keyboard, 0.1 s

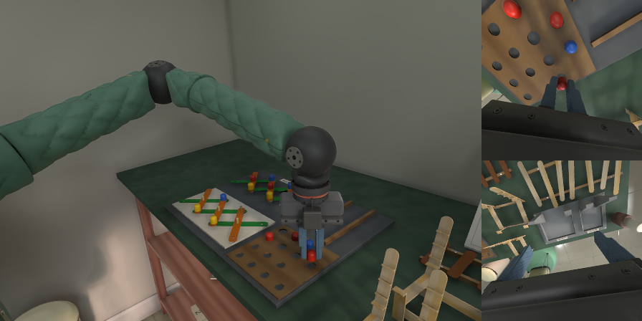R 346 168 148, 0 100 0, 55 0 -84, 110. L 107 377 489, 0 100 0, 99 0 -15, 17. Base. Camera 422, -3 34 94, 100 9 0

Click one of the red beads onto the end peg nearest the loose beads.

L> a8 r7 w9 x17
